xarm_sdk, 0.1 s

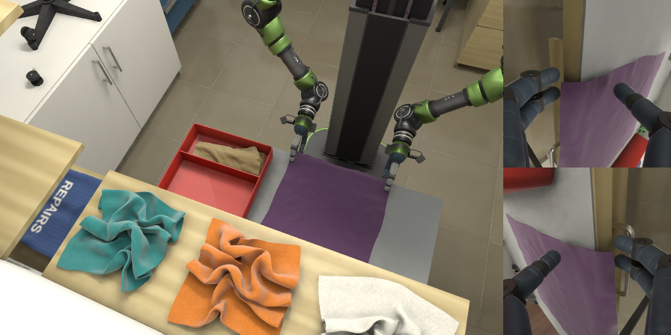R 308 -166 1, 71 0 -70, -70 0 -71, 57, tips 0 -38 145, 12 36 147, -12 37 146. L 307 163 1, 72 1 -69, 69 0 72, 58, tips 0 38 145, 12 -37 146, -12 -37 147. Base. Camera 968 38 1183, -42 -24 -88, -38 92 -8
right.set_servo_cartesian([308.3, -165.7, 1.1, -134.4, -0.1, -89.8])
right.set_gripper_position(386)
right.move_thumb(0.0, -37.8, 145.3)
right.move_index(11.5, 36.3, 146.8)
right.move_middle(-11.5, 36.9, 146.4)
left.set_servo_cartesian([306.7, 163.3, 0.7, 134.0, -0.4, 90.3])
left.set_gripper_position(388)
left.move_thumb(0.0, 37.9, 145.0)
left.move_index(11.5, -36.6, 146.4)
left.move_middle(-11.5, -36.9, 146.5)
base.move(0.0, 0.0, 0.0)

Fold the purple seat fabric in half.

right.set_servo_cartesian([307.8, -166.0, 4.3, -135.2, -0.2, -89.8])
right.set_gripper_position(338)
right.move_thumb(0.0, -33.8, 145.3)
right.move_index(11.5, 32.3, 146.8)
right.move_middle(-11.5, 33.9, 146.4)
left.set_servo_cartesian([306.6, 163.3, 3.7, 134.9, -0.2, 90.3])
left.set_gripper_position(346)
left.move_thumb(0.0, 33.9, 145.0)
left.move_index(11.5, -33.6, 146.4)
left.move_middle(-11.5, -33.4, 146.5)
base.move(0.1, 0.0, 0.0)
